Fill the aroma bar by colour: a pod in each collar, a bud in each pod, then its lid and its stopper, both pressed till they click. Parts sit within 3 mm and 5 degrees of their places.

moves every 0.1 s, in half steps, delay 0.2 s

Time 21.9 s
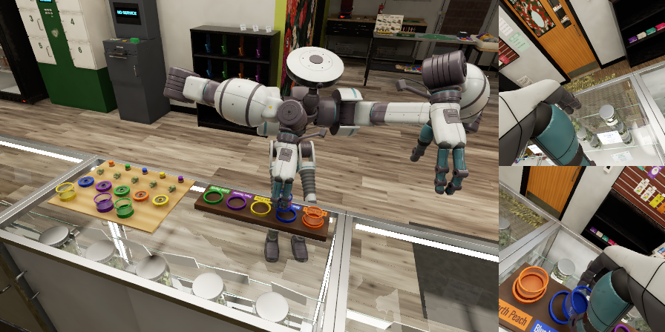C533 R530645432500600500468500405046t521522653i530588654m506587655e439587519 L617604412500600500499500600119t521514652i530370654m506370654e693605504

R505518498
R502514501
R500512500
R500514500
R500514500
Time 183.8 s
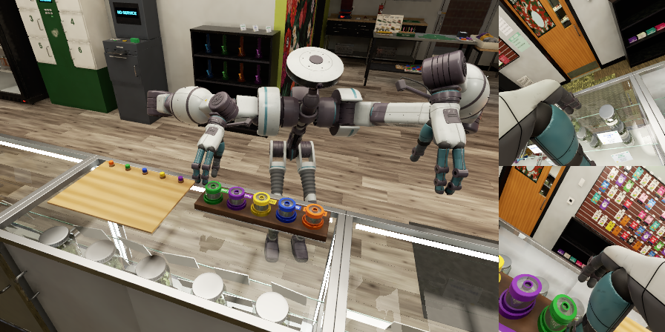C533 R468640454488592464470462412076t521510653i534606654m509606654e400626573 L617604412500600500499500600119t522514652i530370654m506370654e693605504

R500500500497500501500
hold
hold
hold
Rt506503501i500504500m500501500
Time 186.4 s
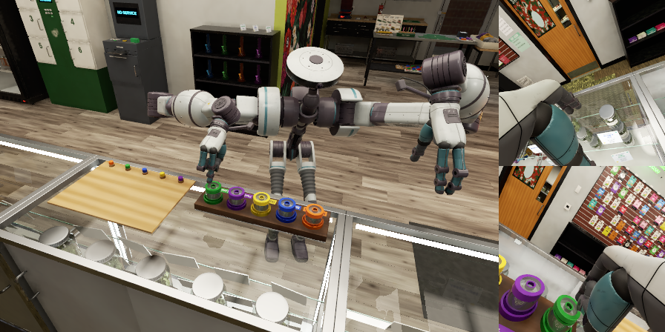C533 R470642453487591460471458414000t530555600i525563655m509554593e400628574 L617604412501600500499500600119t521514652i530370654m506370654e693605504

R500520500
R498520499
R499526497i500498499
R497530496
R496536494i500495499
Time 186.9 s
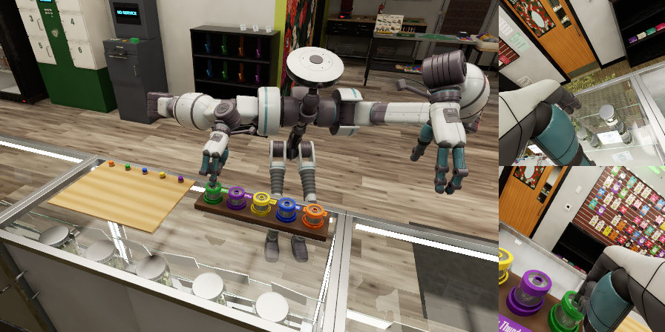C533 R471646453487590459471457415000t529554600i526562654m509554593e400628574 L617604413500600500499500600119t521514652i530370654m506370654e693605504

R495540493i500498499
R496540491i500497499
Ri501494498
R496532491
R496518491i501494498
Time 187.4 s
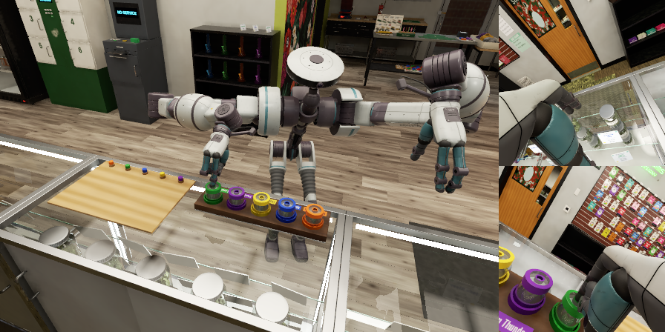C533 R471646453487589457471455416000t529554600i525563655m509554593e399629574 L617604413500600500499500600119t521514652i530370654m506370654e693605504

R496504494i501494498
R496488494i501494498
R491476500
R480466508
R477472511i500501500
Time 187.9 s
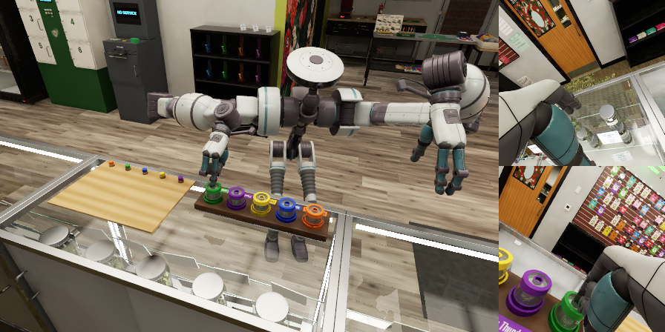C533 R471646452487590459471457415000t529554600i526559653m509554593e400628574 L617605412501600500499500600119t521514652i530370654m506370654e693605504

Ri500502501
R495498502
hold
hold
R483498507507500499500
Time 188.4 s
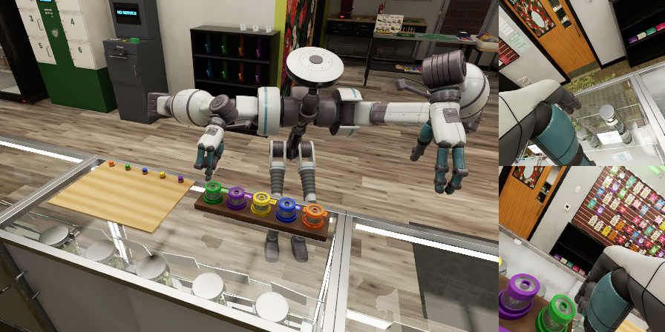C533 R467640454487590460471457414000t529554600i526559653m509554593e399629576 L617604413500600500499500600119t521514652i530370654m506370654e693605504

R463496515513500495500
R443494525519500494500
R431492531522498491500
R425492534525500490500
R426492532524500492500
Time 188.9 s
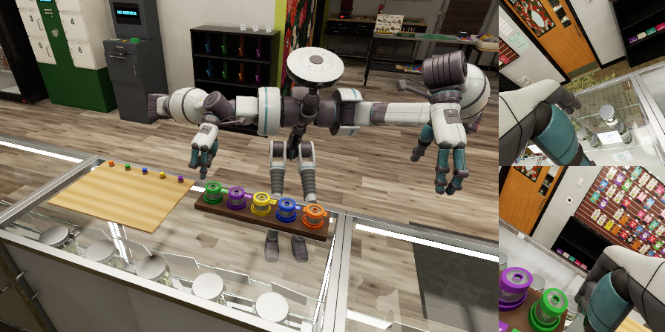C533 R461640457489594467470465411000t529554600i526560654m509554593e398633579 L617604412500600500499500600119t521514652i530370654m506370654e693605504

R437494527523500494500
R452496521518500495500
R474498512
R491500504504500500500
hold
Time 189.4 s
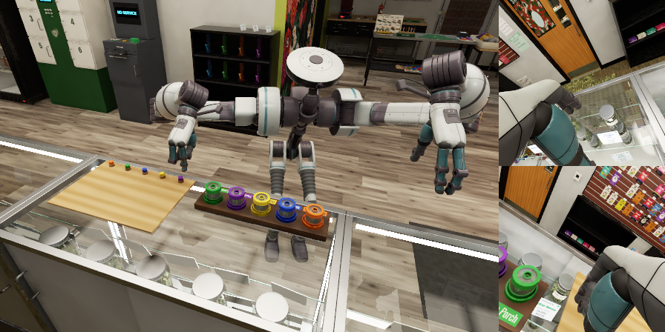C533 R445638465496599485469484406000t529554600i526560654m509554593e398639585 L617604412500600500499500600119t521514652i530370654m506370654e693605504

hold
R500500500
Rt500501502i499504501m500500501
Rt499499520i499521505m499502514
Rt496479546i499543505m498518542
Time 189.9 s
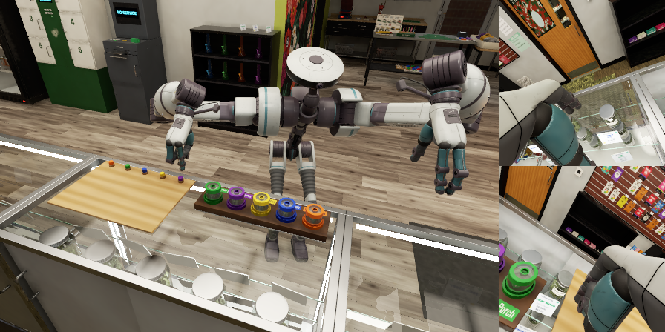C533 R444638465496599487469486406000t529554600i526560654m509554593e398639585 L617605412500600500499500600119t521514652i530370654m506370654e693605504

Rt493444550i505554502m499545556
Rt494438533i508551496m501571545
Rt496452509i508533495m502553521
Rt499478498m502532503
Rt500492497i502505498m501513499
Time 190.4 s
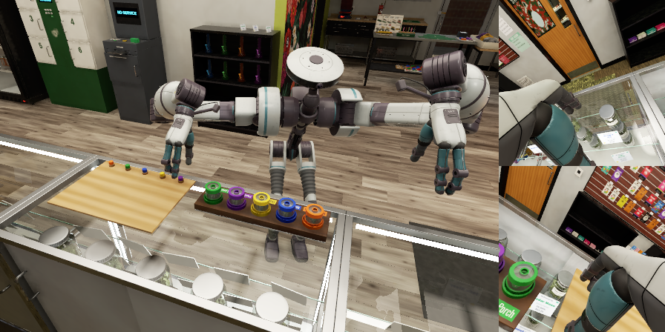C533 R444638465496599487469486406094t522500655i531620656m508608654e398639585 L617604412500600500499500600119t521514652i530370654m506370654e693605504

Rt500496499
Ri500501500m500505500
hold
hold
R494494504t500506501i500496501m500498500
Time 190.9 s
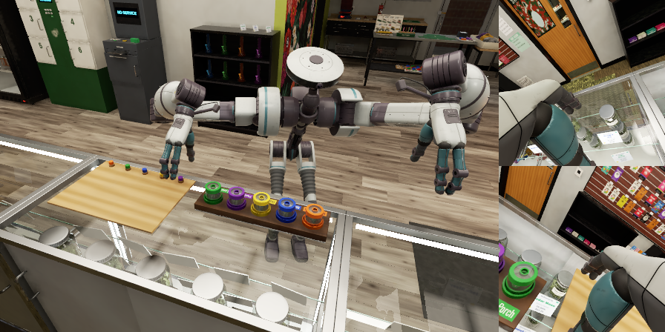C533 R444638465496599487469486406119t522486652i534630653m509630654e398639585 L617604412500600500499500600119t521514652i530370654m506370654e693605504

R485490508t500510501i500492501m500495500
R468492515t500512501i500490501m500491500
R452500525t500511500i500490500m500490500e498532530
R432508533t499511500i500490500m500489500e499546542
R419514542503502499500t499511500i500490500m500489500
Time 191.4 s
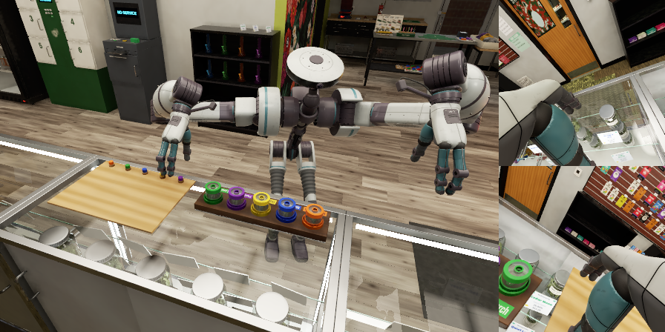C533 R439637467496599487469486406105t522497653i534620655m509624654e398641586 L617605412500600500499500600119t521514652i530370654m506370654e693605504

R410520547t500511500i500489500m500489500
R407516548503500499500t500511500i500489500m500489500
R404518549504500500500t500512500i500489500m500489500
R404518549505500498500t500511500i500490500m500488500
R404518549505500498500t500509500i500489500m500488500
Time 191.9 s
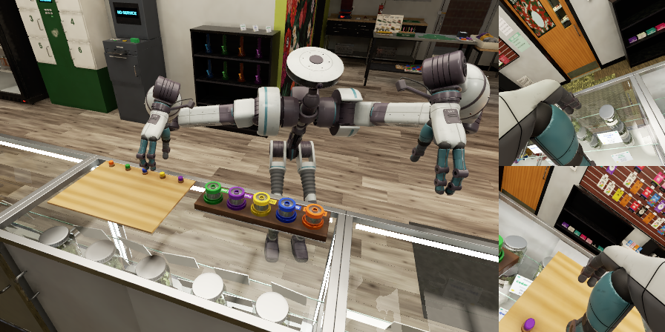C533 R418641478497599488468488406071t521514653i533604655m509607654e398655597 L617605412500600500499500600119t521514652i530370654m506370654e693605504

R404518549504500500500t500501500i500495500m500490500
R403516548504500500500t500501500i500495500m500496500e510534529
R404518549504500500500t500502500m500497500e509526527
R404518549504502500500e508522524
R404518549504502500500t500505499i500497499m500496499
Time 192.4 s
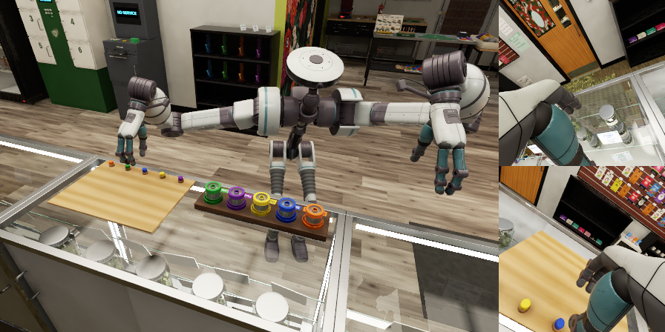C533 R396645489498600492469492405051t521522653i533593655m509592654e401667605 L617605412500600500499500600119t521514652i530370654m506370654e693605504

R404518549504500500500t500500501i500500499m500499500
R407518548504500500500t500500501i500501500
R419516542t500499501m500502501
R431512535
R449508526m500501500
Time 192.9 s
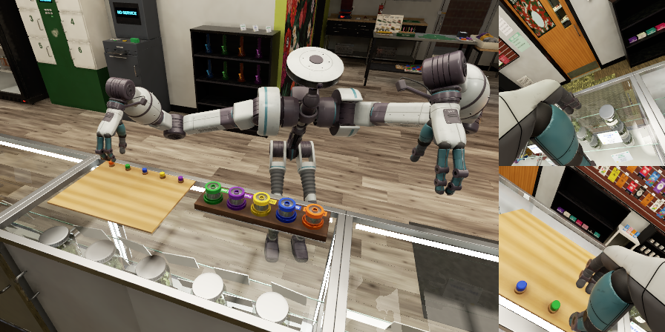C533 R369650503499600495468495405046t521524654i533591654m509590654e403672610 L617604412500600500499500600119t521514652i530370654m506370654e693605504

R464506518
R482504509
hold
hold
R501498498
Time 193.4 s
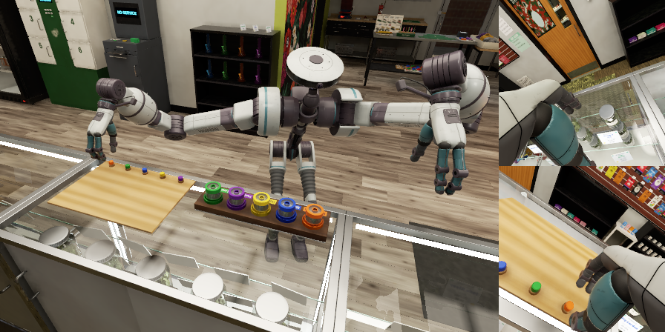C533 R359652508499600495468495405047t521524654i533592655m509591654e403674611 L617604412500600500499500600119t521514652i530370654m506370654e693605504

hold
R503504499t500505499i500496500m500497500
R508514497t500507499i500495500m500495500
R509526496i500495500
R508534497t500504500i500495500m500495500
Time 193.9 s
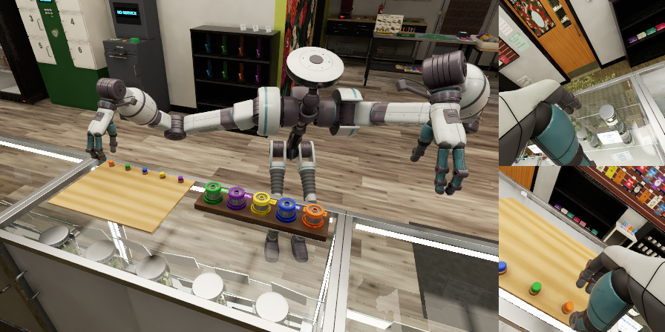C533 R359652508499600496468495405043t521527653i533590655m509590654e403674611 L617605412500600500499500600119t521514652i530370654m506370654e693605504

R504534500t500503500i500495500m500495500e507514517
R502528501t500503500i500495500m500495500
R500520500t500503500i500494500m500495500
R500516500t500503500i500494500m500495500
Rt500503500i500494500m500495500
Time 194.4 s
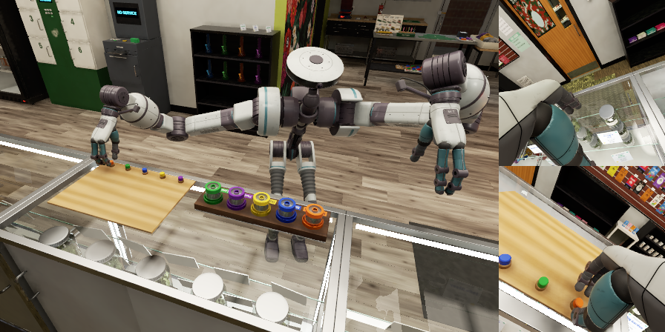C533 R361659507499600496468495405030t521533653i533583655m509583654e405677614 L617605412500600500499500600119t522514652i530370654m506370654e693605504

R500504500t500504500i500494500m500495500
Rt500504500i500494500m500495500
Rt500504500i500494500m500495500
Rt500504500i500494500m500495500
Rt500504500i500494500m500495500
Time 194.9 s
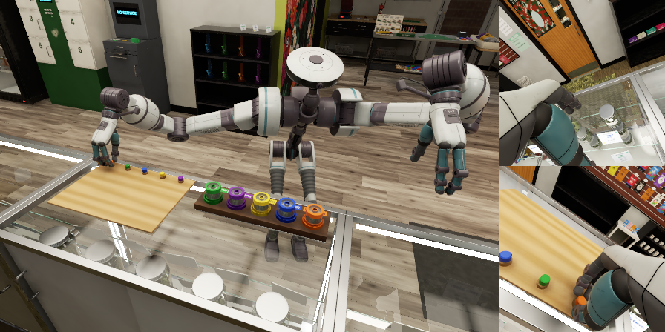C533 R361661507499600496468495405015t522538653i534573655m509575655e405678615 L617604412500600500499500600119t521514652i530370654m506370654e693605504

Rt500499500i500498500m500495500
Rt500501500i500498499m500499500
R500498500t500506499i499497499m500499499
R500490500t501511497i499496498m500498498
R505478498t501509498
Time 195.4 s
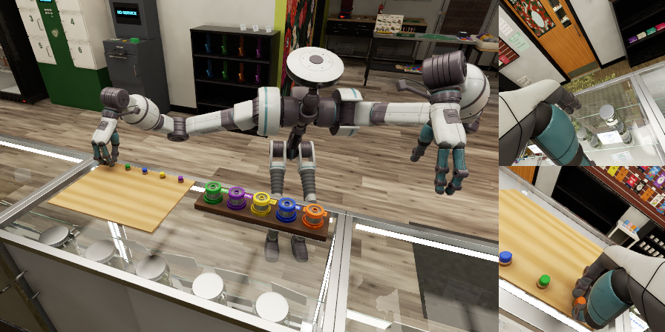C533 R361661507499600496468495405010t521538654i534568655m509570655e405678615 L617605412500600500499500600119t521514652i530370654m506370654e693605504

R513466493t501508498i499495498m500496498
R532462485
R557468475t501508498
R580476464
R597482457i499495499
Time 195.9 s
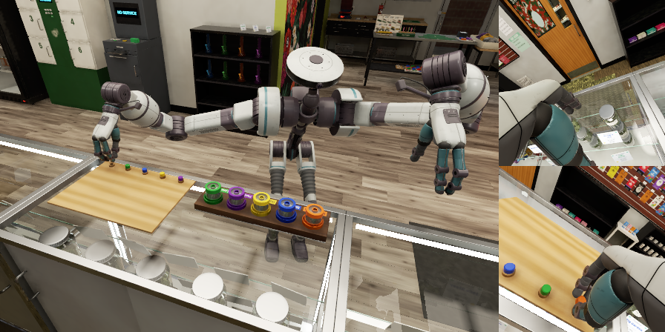C533 R365654505499600495468495405008t521541653i534568655m509571654e404676612 L617604412501600500499500600119t521514652i530370654m506370654e693605504

R606484452t501509497i499494498m500495498e492476489
R609484451t501510497
R609484451
R608484453m499495498
R609484451
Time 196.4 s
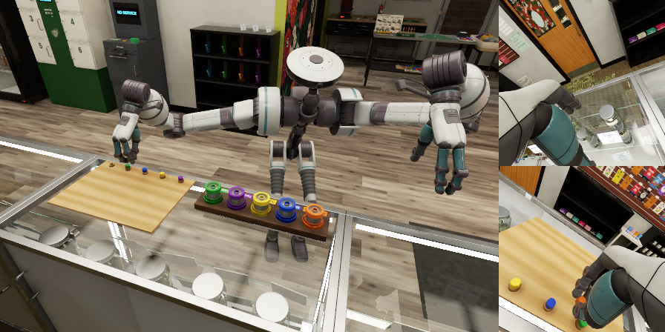C533 R390650494498600496468496405008t521541653i534567655m510570654e402671609 L617604412501600500499500600119t521514652i530370654m506370654e693605504

R607484451
R607484451
R606484452
R609484451
R609486451
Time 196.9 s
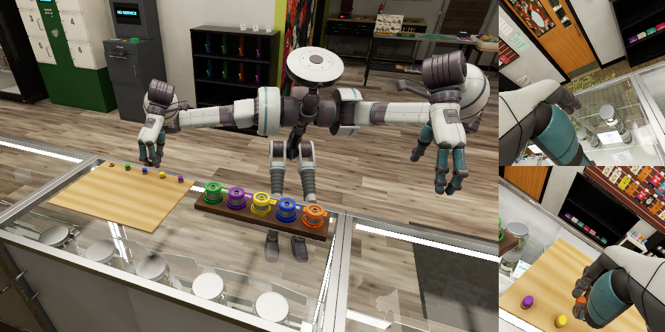C533 R418646482498600496468496405007t521541653i534567655m509570654e399660600 L617605412501600500499500600119t521514652i530370654m506370654e693605504

R609484451
R606484452
R609484451t502511497
R609484451
R609486451e517410426
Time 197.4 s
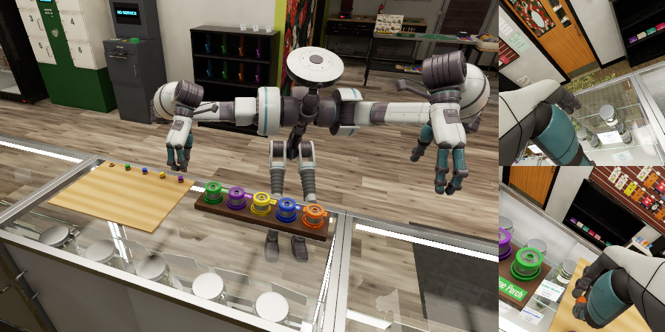C533 R443642472498600496468496405007t521541653i534567655m509570654e397641587 L617604412501600500499500600119t521514652i530370654m506370654e693605504

R607490451e523414422
R607496451e529418419
R607496451e536418418
R609498451e542422416
R609500451e549424415
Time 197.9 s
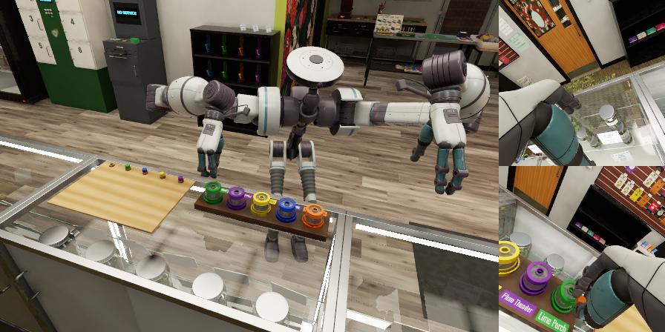C533 R474639458499600496468496405007t521541653i534567655m509570654e402618567 L617604412501600500499500600119t521514652i530370654m506370654e693605504

R609500451e556426414
R609500451e561432414
R609500451e569438411
R607500451e572446413
R607502451e578450416
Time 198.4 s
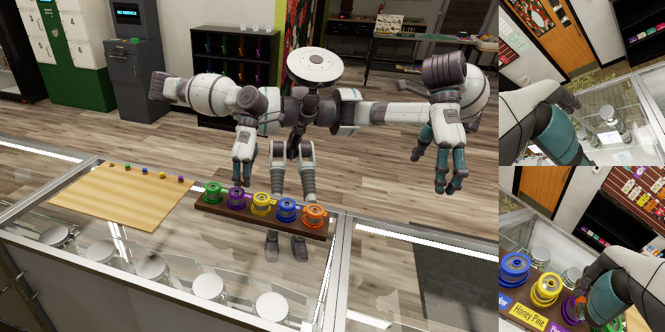C533 R502640446499600496468496405007t521541653i534567655m509570654e416598546 L617604412501600500499500600119t521514652i530370654m506370654e693605504

R607500451e583454418
R609500451e587460420
R606500452e588466426
R597502457e581474435
R580500464497500501500e571480448
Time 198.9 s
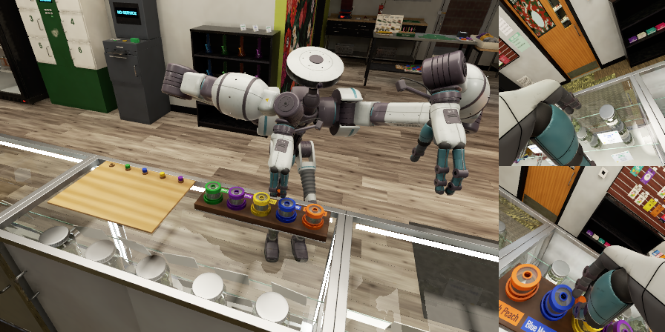C533 R529640434499600497468496405007t521541653i534567655m509570654e436586524 L617604412501600500499500600119t521514652i530370654m506370654e693605504

R563502473
R544504479
R526506488
hold
hold
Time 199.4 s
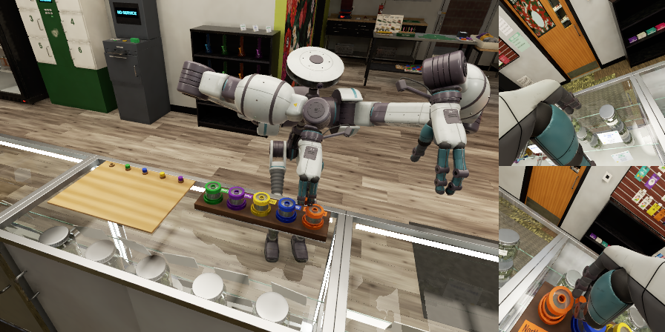C533 R546641427498600496468496405007t521541653i534567655m509570654e454581512 L617605412500600500499500600119t521514652i530370654m506370654e693605504

hold
R500500500
R503500499
R513500495
R524500492t503511498
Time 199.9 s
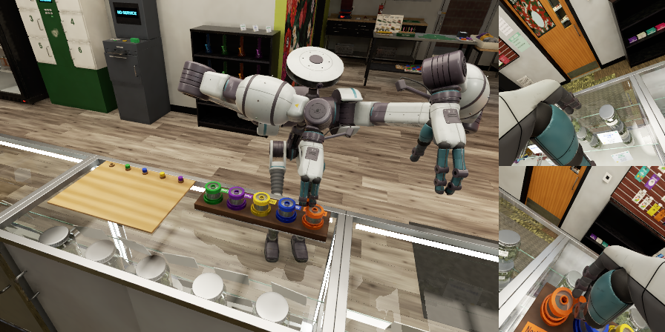C533 R547641426499600496468495405007t521541653i534567655m509570654e455580511 L617604412501600500499500600119t521514652i530370654m506370654e693605504

R529502492
R526504493e520504483
R516508495e512510486
R506510496e503512490
R501510498
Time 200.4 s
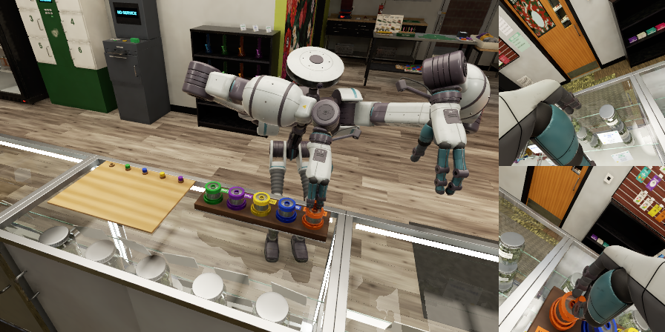C533 R553641425499600496468495405007t522541654i534568655m509570654e459580508 L617605412500600500499500600119t521514652i530370654m506370654e693605504

R502510501
R501508503
hold
hold
hold
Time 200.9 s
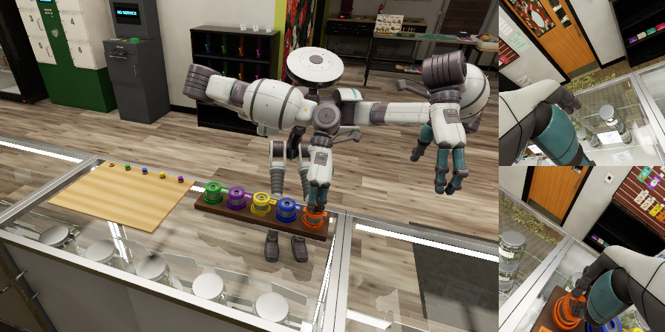C533 R553644425499600496468495405007t523541654i534568655m509570654e460582507 L617604412500600500499500600119t521514652i530370654m506370654e693605504

Rt501505498i499497499m500497499
R500502500t500501500i500499500m500499500
Rt500499500i500501500m500501500
hold
Rt500499500i500501500m500502500
R500498500i500501500
R500488500t500495500i500506500m500506500
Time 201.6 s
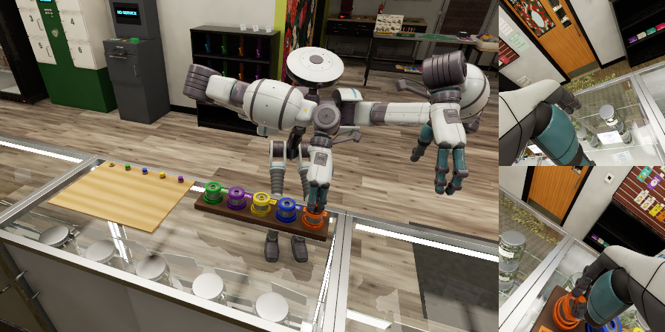C533 R553644425499600496468495405010t522540654i535569655m509571655e459582507 L617605412500600500499500600119t521514652i530370654m506370654e693605504

R495478502t500492499i500515499m500510499
R478470509t500491499i499515499m500512499
R457470519t499490500i499513500m500511500
R430478532t499490500i499510500m500510500e437508542
R412492541t500493500e421520552
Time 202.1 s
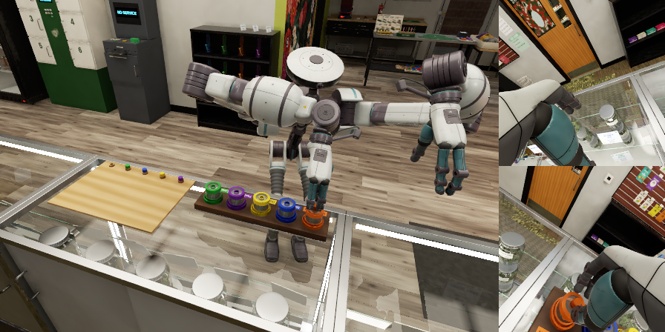C533 R552640425499600496468495405028t522533653i534581654m509581654e458580508 L617605412500600500499500600119t521514652i530370654m506370654e693605504

R398502548t500497500i500504500m500504500e410526565
R395506550t500501500e409530571
R393504549t500501500e409536575
R395502550e415542576
R393506549e418548580
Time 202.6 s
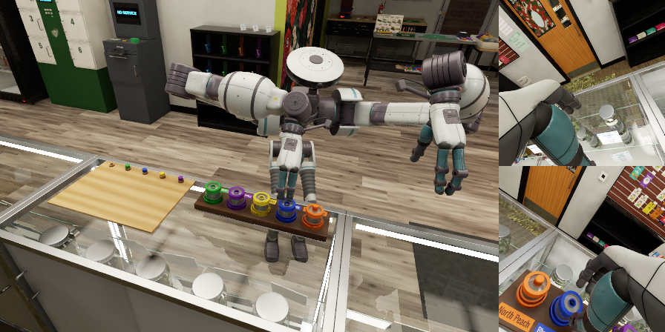C533 R530638435499600495468495405047t521524653i533591654m509591654e438585522 L617605412500600500499500600119t521514652i530370654m506370654e693605504

R393506549e422552584
R393504549e426558586
R395504550
R393504549
R393506549
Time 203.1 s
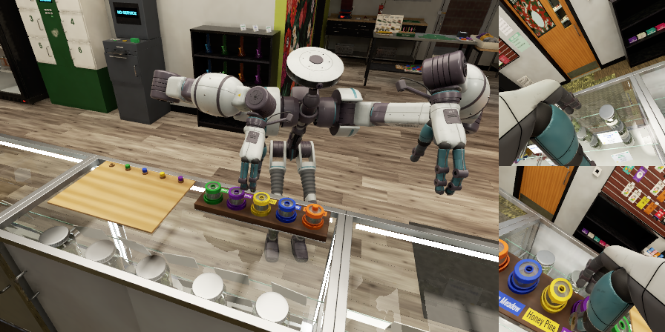C533 R503639447499600495468495405046t522525653i533591654m509591654e417598543 L617605412500600500499500600119t521514652i530370654m506370654e693605504

R393504549
R395504550503500499500
R393506549
R393508549
R393510549
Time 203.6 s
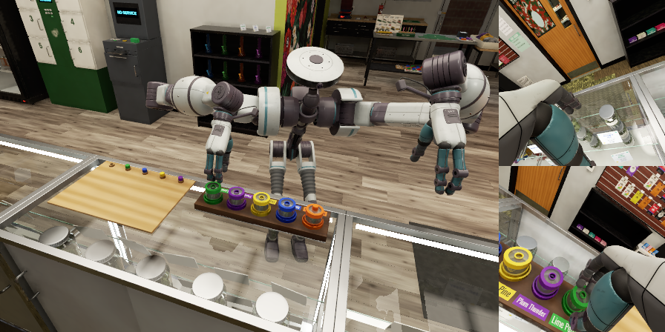C533 R478640458499600495468495405046t522525653i533591654m509591654e403616566 L617605412500600500499500600119t521514652i530370654m506370654e693605504

R395514549
R395516549
R395518549
R394518548e501580565
R394518548
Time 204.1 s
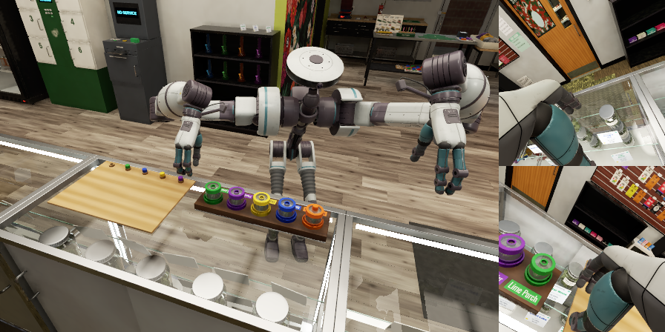C533 R448643472499600495468495405046t522525653i533591654m509591654e398640586 L617604412500600500499500600119t521514652i530370654m506370654e693605504

R395518550
R395518550
R395518549
R397516545
R411516540e512538535
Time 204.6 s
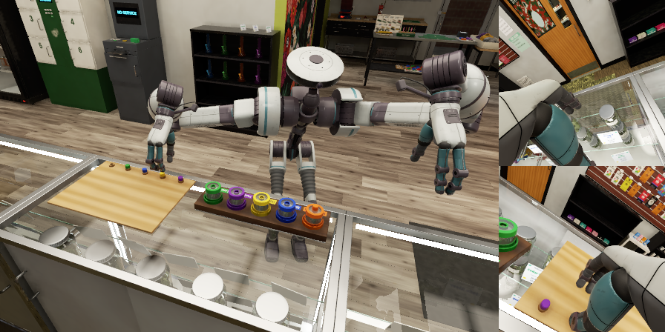C533 R421648484499600496468496405046t522525653i533591654m509591654e399660601 L617604412500600500499500600119t521514652i530370654m506370654e693605504

R425514534
R445510526
R460506518
R480504508
hold
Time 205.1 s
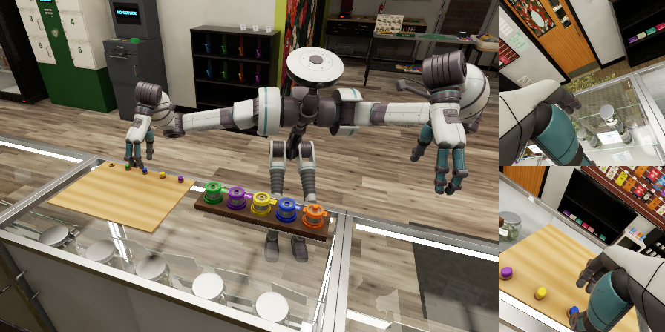C533 R399651494499600496468496405046t522525653i533591654m509591654e402671609 L617604412500600500499500600119t521514652i530370654m506370654e693605504

R500500500
hold
hold
R505508498t500503500i500497500m500497500
R510518498t500505500i500496500m500496500
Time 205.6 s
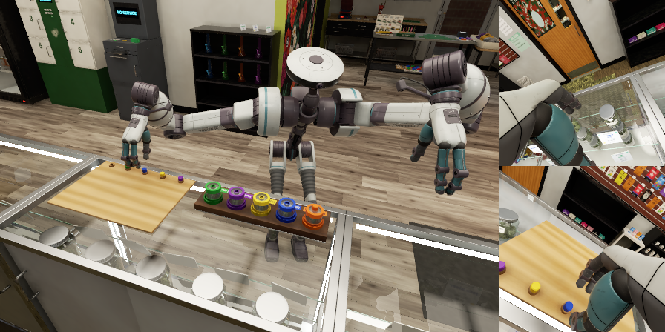C533 R397652495499600496468496405046t522525653i533591654m509591654e402671610 L617605412500600500499500600119t521514652i530370654m506370654e693605504

R512530499i500496500m500496500
R509534500t500504500i500496500m500496500
R505532498t500503500i500496500m500496500
R503526499t500503500i500496500m500496500
R500518500t500503500i500496500m500496500
